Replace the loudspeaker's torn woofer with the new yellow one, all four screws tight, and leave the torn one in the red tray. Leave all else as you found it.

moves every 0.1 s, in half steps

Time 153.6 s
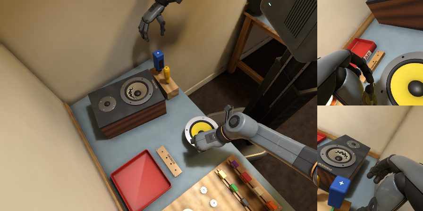C562 R479667434503597475411491456065t517506623i527587625m506587625r484587621e582641483 L527707313500600500599500517000t517464608i525446609m506456567r487459560e594605258

L502526500
L498512500
hold
hold
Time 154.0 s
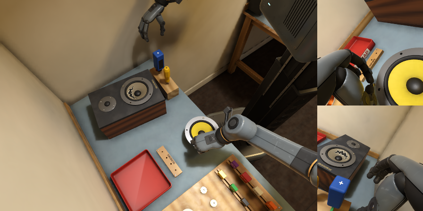C562 R479667434503597475411491456065t517506623i527587625m506587625r484587621e582641483 L527710313500600500599500517000t517464608i525446609m506456567r487459560e594608259

L506504501
L513508502
L513512502
L507514503
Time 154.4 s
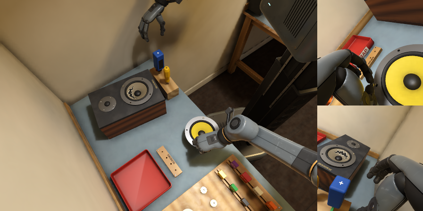C562 R479667434503597475411491456065t517506623i527587625m506587625r484587621e582641483 L529712313500600500599500517000t517464608i525446609m506456567r487459560e595608259

L500514502
L496510499
L491508497
L490508500
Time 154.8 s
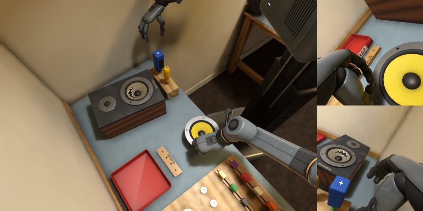C562 R479667434503597475411491456065t517506623i527587625m506587625r484587621e582641483 L528714313500600500599500517000t517464608i525445609m506456567r487459560e595610260

L492508501
L494508499t500498499i500502499
Lt500499500i500501500
Lt500501500i500499500
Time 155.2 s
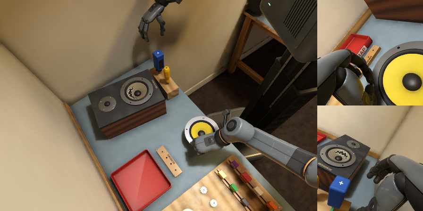C562 R479667434503597475411491456065t517506623i527587625m506587625r484587621e582641483 L527715313500600500599500517000t517464608i525445610m506456567r487459560e594612261

Lt500502500i500498500
Lt500503500i500497500
Lt500503500i500497500
Lt500504500i500495500m500500503r500501503
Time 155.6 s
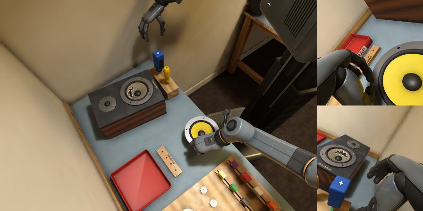C562 R479667434503597475411491456065t517506623i527587625m506587625r484587621e582641483 L527715313500600500599500517001t517467608i525442610m506456567r487459560e594612261

Lt500502500m500500505r500501505
Lm500500506r500501505
Lm500500505r500500504
hold
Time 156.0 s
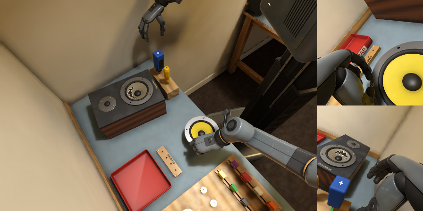C562 R479667434503597475411491456065t517506623i527587625m506587625r484587621e582641483 L527715313500600500599500517004t517468608i525439610m506456574r487460566e594612261

L500492500
L498484502
L493476507500502500500
L482470513500504500500
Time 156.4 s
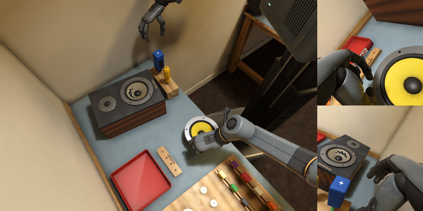C562 R479667434503597475411491456065t517506623i527587625m506587625r484587621e582641483 L526711314500600500599500516004t517468608i525439610m506456574r487460566e594610260

L459464531500506500500
L437464549500508500500e447500511
L427462557500510500500
L423464560500510498500
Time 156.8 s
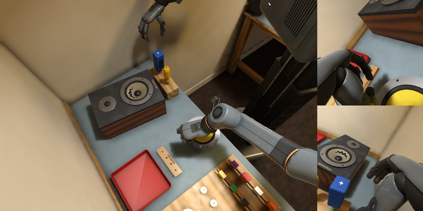C562 R479667434503597475411491456065t517506623i527587625m506587625r484587621e582640483 L512703325500600500600500509004t517468608i525439610m506456574r487460566e584610262

L425464560500510500500
L427462559500512500500
L425462558500512500500e430494532
L423462560500510500500e429492536
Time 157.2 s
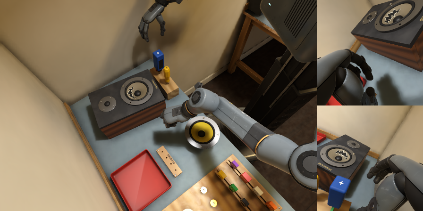C562 R479667434503597475411491456065t517506623i527587625m506587625r484587621e582641483 L496696338500600500600500501004t517468608i525439610m506456574r487460566e570611269

L423464560500510500500e436494539
L423466560500510500500e438494543
L423476560500512502500e438496551
L421488562500512502500e441500559
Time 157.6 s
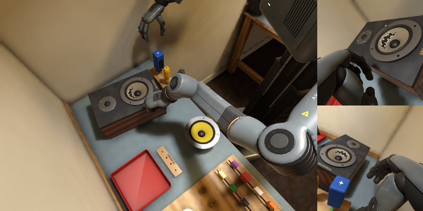C562 R479667434503597475411491456065t517506623i527587625m506587625r484587621e582641483 L479690351500600499600500492004t517468608i525439610m506456574r487460566e556609279

L419494562502512500500e442502567
L419498562502512500500e447502572
L417498563500510502500e451502579
L420500564500510502500e454500587
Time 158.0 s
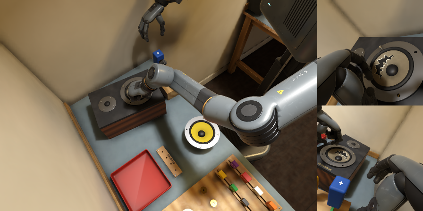C562 R479667434503597475411491456065t517506623i527587625m506587625r484587621e582641483 L461689365501600500599499484004t517468608i525439610m506456574r487460566e543609295

L422500564500512502500
L421500560500512502500
L426504555500510500500
L435506550500508500500
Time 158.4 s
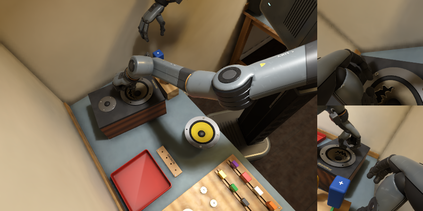C562 R479667434503597475411491456065t517506623i527587625m506587625r484587621e582641483 L444690379501600500597499475004t517468608i525439610m506456574r487460566e536609318

L455510534500506502500
L478514516
L494512501
hold
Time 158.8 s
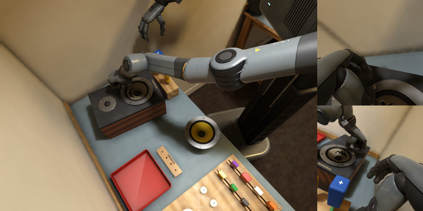C562 R479667434503597475411491456065t517506623i527587625m506587625r484587621e582641483 L440692382501600500596500473004t517468608i525439610m506456575r487460566e536611334

hold
hold
L498506502
L498512502
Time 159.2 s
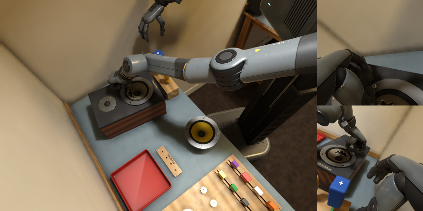C562 R479667434503597475411491456065t517506623i527587625m506587625r484587621e582641483 L439693382500600500596500474004t517468608i525439610m506456575r487460566e537611334

L500518500
L500518498
L498512498e505500530
L498506500e501496520
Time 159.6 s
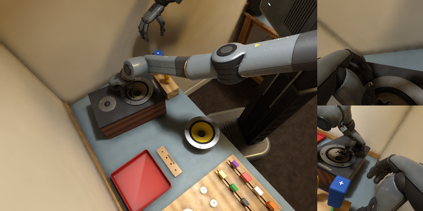C562 R479667434503597475411491456065t517506623i527587625m506587625r484587621e582641483 L439696382500600500596500474004t517468608i525439610m506456575r487460566e538613340

Le502498510
L502502502
hold
Lt500497500i499504500
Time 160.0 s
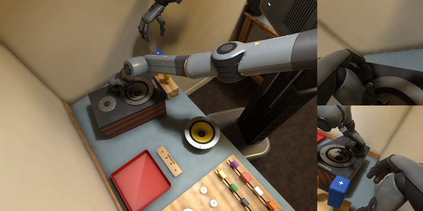C562 R479667434503597475411491456065t517506623i527587625m506587625r484587621e582641483 L439696382500600500596500474004t517468608i525439610m506456575r487460566e538613342

Lt500495500i499506500
hold
L500500500t500496500i499506499
Lt501501499i500502498
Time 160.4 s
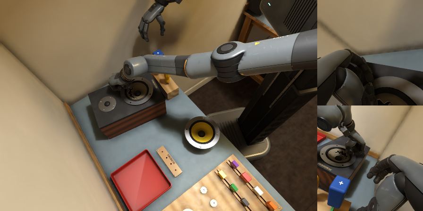C562 R479667434503597475411491456065t517506623i527587625m506587625r484587621e582641483 L439696382500600500596500474000t517465608i525444610m506456575r487460566e538613342

Lt501499498i500503497m500500498r500500498
Lt501498498m500500497r500500497
L500500498500492500500i500503499
L500498500500480500500m500500497r500500497e500496498
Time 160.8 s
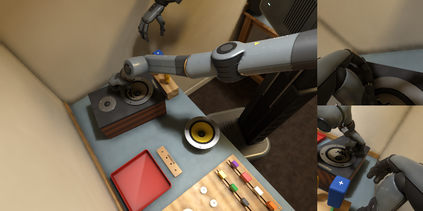C562 R479667434503597475411491456065t517506623i527587625m506587625r484587621e582641483 L439696382500600500598500478000t517465607i525445608m506456572r487460563e539613342

L502498500500472500500m500500497
L502500498500466500500r500499498
L502502500500466500500e509498527
L504500499500470500500e510500537
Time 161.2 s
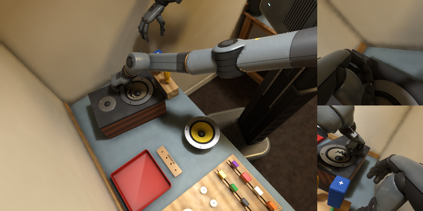C562 R479667434503597475411491456065t517506623i527587625m506587625r484587621e582641483 L439696382500600500600500502000t517465607i525445609m506456569r487459561e539613345

L502498500500482500500e508500523
L502496500
L500494498t500499500
L500492498
